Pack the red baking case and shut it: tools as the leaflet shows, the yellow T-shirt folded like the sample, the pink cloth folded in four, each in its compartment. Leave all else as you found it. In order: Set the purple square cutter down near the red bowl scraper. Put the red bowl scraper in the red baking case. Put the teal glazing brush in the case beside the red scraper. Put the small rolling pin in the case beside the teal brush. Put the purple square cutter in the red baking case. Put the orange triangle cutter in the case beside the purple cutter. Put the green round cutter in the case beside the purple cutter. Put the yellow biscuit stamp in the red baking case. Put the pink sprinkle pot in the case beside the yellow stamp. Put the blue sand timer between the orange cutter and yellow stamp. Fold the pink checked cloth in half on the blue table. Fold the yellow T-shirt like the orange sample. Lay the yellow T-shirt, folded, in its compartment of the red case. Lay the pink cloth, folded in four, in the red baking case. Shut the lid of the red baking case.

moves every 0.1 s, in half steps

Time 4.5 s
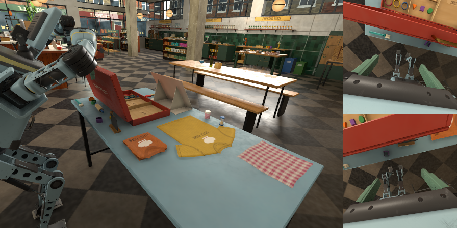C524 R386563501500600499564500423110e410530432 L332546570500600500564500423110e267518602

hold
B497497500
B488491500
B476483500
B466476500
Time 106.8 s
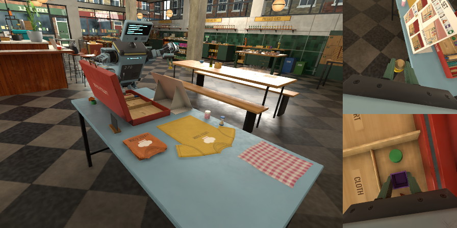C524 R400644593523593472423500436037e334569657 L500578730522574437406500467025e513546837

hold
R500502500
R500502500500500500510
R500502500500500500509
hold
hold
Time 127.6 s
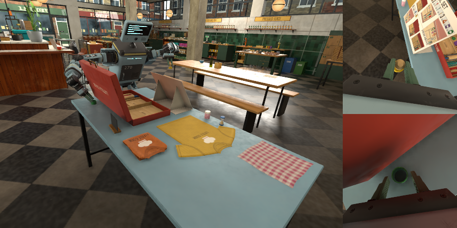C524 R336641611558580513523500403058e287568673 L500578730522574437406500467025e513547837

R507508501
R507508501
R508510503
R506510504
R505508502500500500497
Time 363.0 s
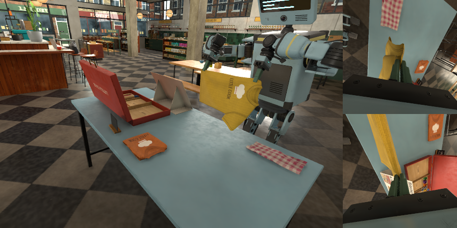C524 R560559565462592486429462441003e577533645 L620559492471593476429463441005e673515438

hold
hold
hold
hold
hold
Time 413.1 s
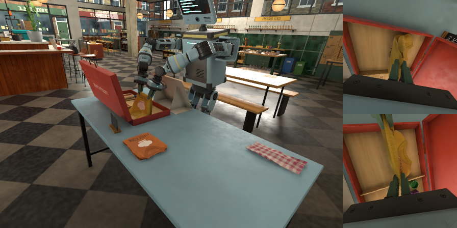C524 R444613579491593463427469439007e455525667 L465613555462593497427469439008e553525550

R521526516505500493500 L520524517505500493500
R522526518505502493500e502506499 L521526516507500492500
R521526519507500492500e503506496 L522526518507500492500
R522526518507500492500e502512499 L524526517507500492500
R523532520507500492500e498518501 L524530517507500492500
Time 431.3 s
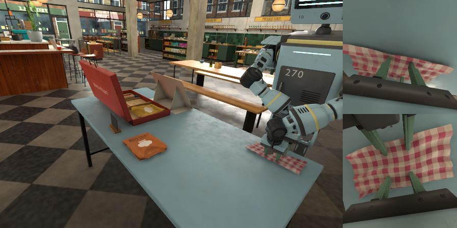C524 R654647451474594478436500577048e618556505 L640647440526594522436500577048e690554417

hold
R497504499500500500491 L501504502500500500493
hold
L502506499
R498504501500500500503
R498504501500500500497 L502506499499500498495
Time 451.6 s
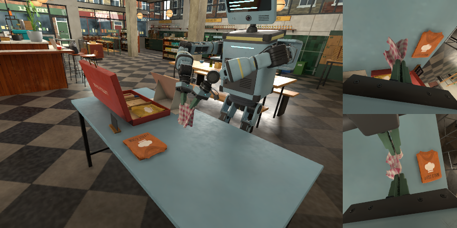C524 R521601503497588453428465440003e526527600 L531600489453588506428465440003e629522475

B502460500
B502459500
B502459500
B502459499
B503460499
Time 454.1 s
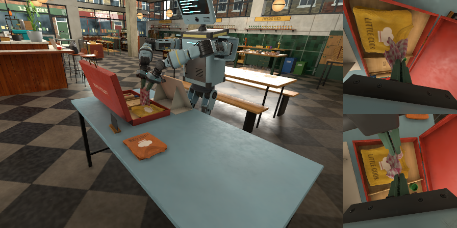C524 R448601582497588453428466440003e453527678 L458600568453588506428465440003e556522553

B501469500
B501470500
B502470500
B502471500
B502473500
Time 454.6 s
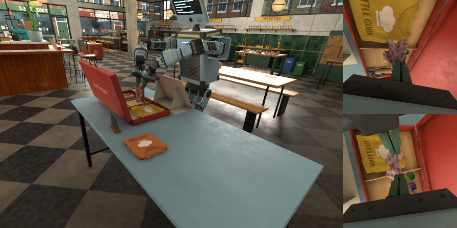C524 R436601594497588453428466440003e442527690 L447600580453588506428465440003e544522566

B501474500
B501475500
B501476500
B502477500
B502479500
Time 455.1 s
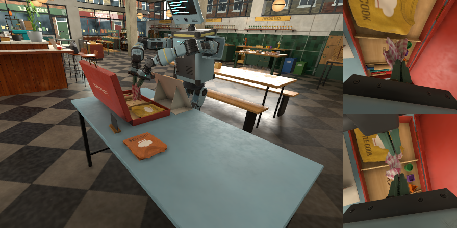C524 R428601603497588453428466440003e432527700 L438600590453588506428465440003e535522576

B501480500
B501481499
B501482499
B501484500
B501485501
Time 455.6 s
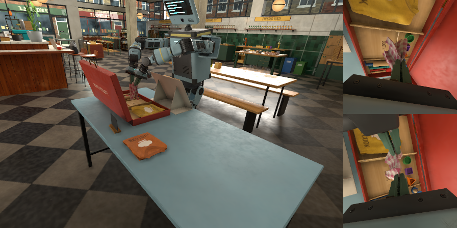C524 R421601611497588453428466440003e425527708 L431600597453588506428465440003e528522583

B501486500
B500488500
B500489500
B501490500
B501492500
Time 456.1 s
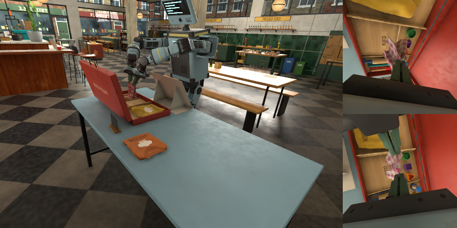C524 R417600615497588453428465440003e421527713 L427600602453588506428465440003e524522588

B500493500
B500495500
B500496500
hold
hold
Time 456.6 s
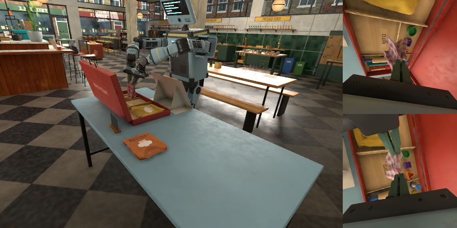C524 R415601617497588453428466440003e419527715 L426600603453588506428465440003e522522590

hold
hold
hold
hold
hold
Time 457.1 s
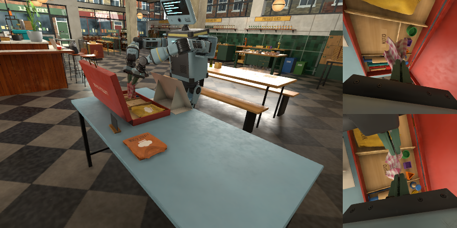C524 R415601617497588453428466440003e419527715 L426600603453588506428465440003e522522590

hold
hold
Le494484505
L499500503e485466514
Le483460520
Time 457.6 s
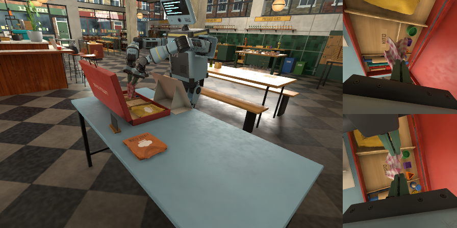C524 R415601617497588453428466440003e419527715 L426600603453588506428465440003e520519591

Le482462522
Le482464522
Le482468522
L501500502e482472522
L499498503500502500500e485474523
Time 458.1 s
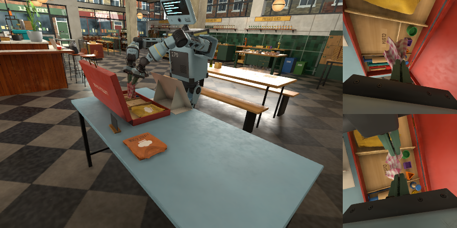C524 R415601617497588453428466440003e419527715 L426600603453588506428465440003e516509597

Le485478523
Le488482520
hold
hold
hold
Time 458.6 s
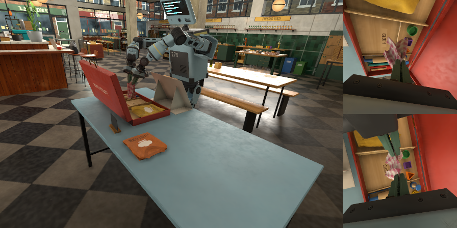C524 R415601617497588453428466440003e419527715 L426600603453588506427465441003e513506601

hold
hold
R495504494 L495504494
R490508489498500501500 L489510487
R486514485 L485516483499500503500e500532491
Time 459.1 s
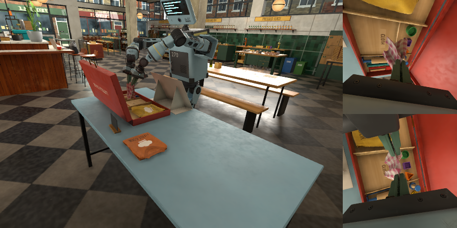C524 R414602615497588452428465440003e420528714 L424602601453588506427465441003e513508601

R482516482497500504500 L482518482497498504500e501536488
R483518484497500504500 L486520485497498504500e499534494
R485522488497498504500 L487520487e496532497
R487518488 L487516488497500504500e497528499
R492524493499500503500 L494526492e497530499
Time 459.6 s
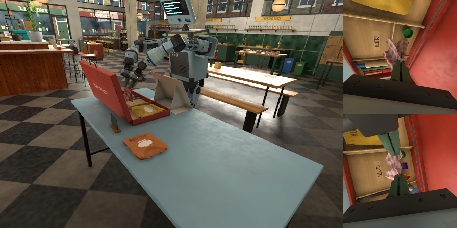C524 R410608612495587451429462440003e422533710 L421608598451587504429462441003e513517599

R495522494 L495524494e499526498
R497524499 L497524499e499526498
R501528502 L500528500e501528497
R503526501 L500526500498498501500e504528496
R504526503 L505528502e504526496
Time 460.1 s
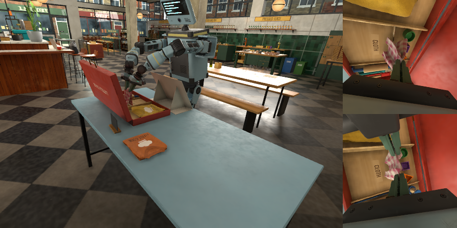C524 R409614611494587451429461441003e424537709 L420614598451587503429462441003e513525598

R504522504 L507522505
R511516508499500498500 L511514508502500499500
R516514514503500496500 L516516514503500496500e508506494
R520510517503500496500 L520512517503500496500e513506489
R522510518504500496500 L522510518504500496500e513504487
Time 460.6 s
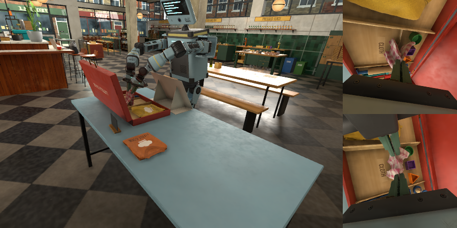C524 R414618615496587452429464440003e423539710 L424619601452588504428464440003e514528597

R521512519504500496500 L521510516504500496500e512506487
R520514517504500494500 L520514517504500496500e509510491
R518512513505500493500 L517512516504500496500e508510494
R519514515505500493500 L519516515505500493500e508514494
R519518515505498493500 L519518515507500492500
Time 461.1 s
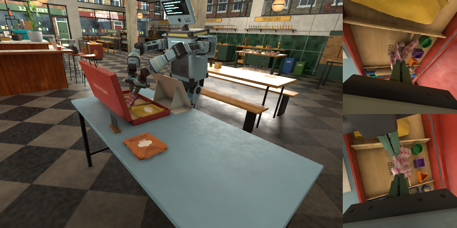C524 R419622619501590456427471439003e422539712 L430623605457590509427471438003e517530594

R516516514507500492500 L515514512507500492500
R512512510506500495500 L512512510505500493500
R508510507504500496500 L508510507
R504506504 L504506504502500499500
R501500502500500500500
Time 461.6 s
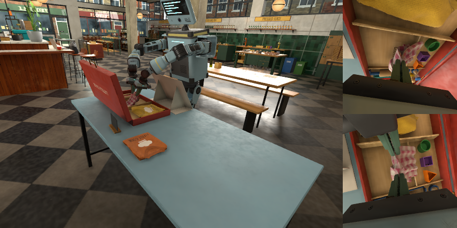C524 R421625621505591459425477438003e422542712 L432625608461591512426476438003e518532594

hold
hold
R496492497498500501500 L496492497
R494484496499500503500 L494482496498502501500
R490476494497500504500 L490474494496502504500
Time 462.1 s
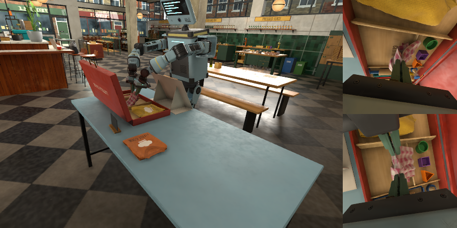C524 R420622621504591459426475438003e422540713 L431622607460591511425475438003e518532594

R489472492496500504500 L489472492496500504500
R487472491496500504500 L488472490496498504500
R486472489496500504500 L486472489496500504500
R486474489496500506500e498480496 L486476489496500504500
R485476488495500507500e500480496 L483476488495500507500
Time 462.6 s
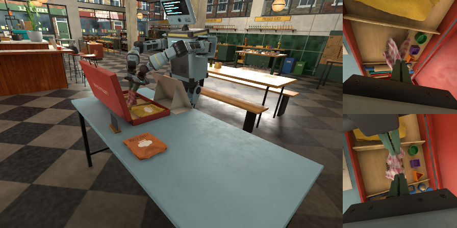C524 R417615618499589455427468439003e421536713 L427615604456589507427469439003e518527594

R484478486495500507500 L482478487495500507500
R482482487494500505500 L482480487495500507500
R479484484494500505500 L479482486495500507500
R476482483495500507500 L475482481495500507500
R475484481493500508500 L474484479495500507500
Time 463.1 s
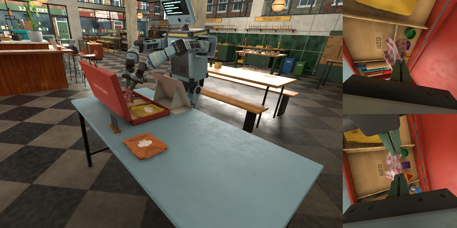C524 R411610613494586450430460441003e421534712 L421610600450586503429461441003e517525594

R475486481493500508500 L475488481495500507500
R475492481495500507500 L476492483493500508500
R477496480495500507500 L477498480493500508500
R476506479495500507500 L476506479494500505500
R476512479495500507500 L476512479496500504500
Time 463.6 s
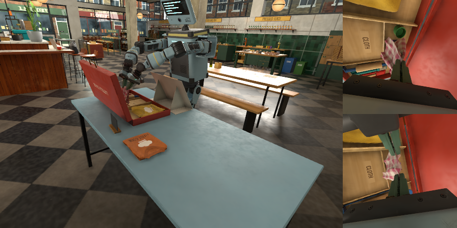C524 R404609608488583445432453443003e423536709 L415609594444583498432453444003e514528597

R480518483496500506500 L481520485496500504500
R488522490497500504500 L488524490
R499526498 L496528497499500503500
R506530504e502510499 L504528504
R512526510e497504504 L514526511
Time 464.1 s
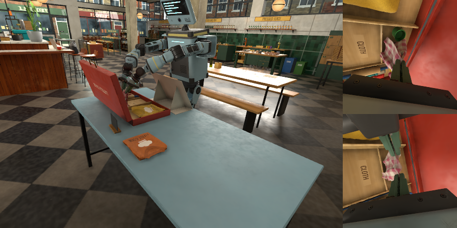C524 R403616607486582444433451444003e426541706 L413616593443582497433451445003e513535599

R516518514501500497500e495498507 L517518512501500497500
R520510517503500496500 L521510514503500496500e509498491
R526514521506500495500 L526514521504500496500e512498487
R526512521505500493500 L526512521505498493500e510494488
R524508521505500493500 L525506519505500493500e508490489
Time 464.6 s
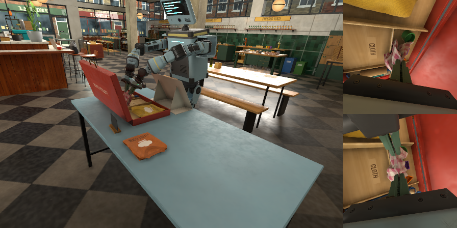C524 R409620612490584447431456443003e424540709 L420620598446584499431456443003e515534597

R524510521507500492500 L526508521507500492500
R525506519507500492500 L523506520507500492500
R525506519507500492500 L523506520507500492500
R525508519508500489500 L526508521508500489500
R523512520508498489500 L523510520508500489500
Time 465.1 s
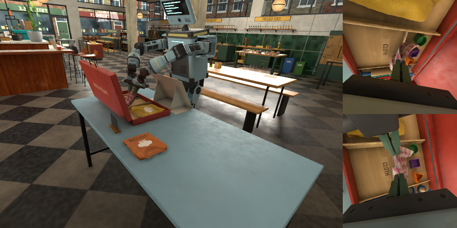C524 R416622617497588453428466440003e422540711 L427622604454588505428466440003e517532594

R522514518509498491500 L522514518508500489500
R522516518510500488500 L522516518511500490500
R523516515508500489500 L521516516511500490500
R518514513507500492500 L518516513507500492500
R511510508506500495500 L512510510504500494500
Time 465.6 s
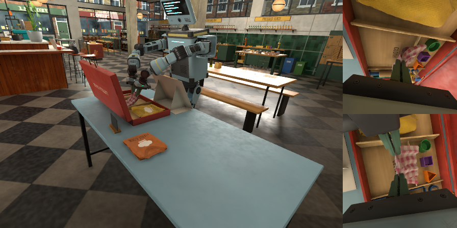C524 R421626621505591460426477437003e422542712 L432626608461591512425477438003e518535593

R504506504 L504504504
hold
hold
hold
hold
Le496492504
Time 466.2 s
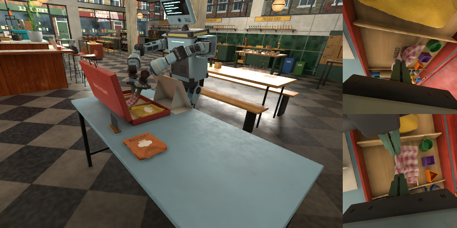C524 R422626622506592460426478437003e423542712 L432626608462592513425478437003e518535594

L501500502502502499500e487478509
Le482470513
L500502500e481472516
Le481472516
L500500500e482476518
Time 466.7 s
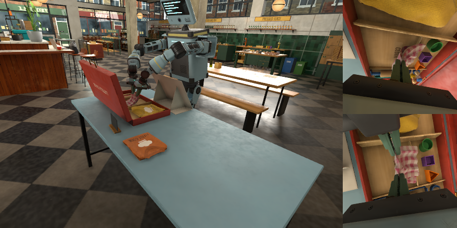C524 R422626622506592460426478437003e423542712 L432626608462592513425478438003e514529597

R500500500 Le484478517
L498498501e484478517
Le487486513
hold
hold
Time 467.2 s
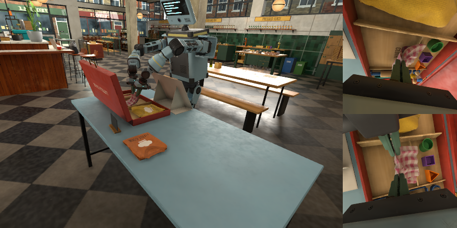C524 R422626622506592460426478437003e422542712 L432626608463592513425478438003e510524601

hold
L500500500
hold
R501500502499500498500 L501500502
R507502505501500497500 L507502505
R512506510504502496500 L512506510503500496500
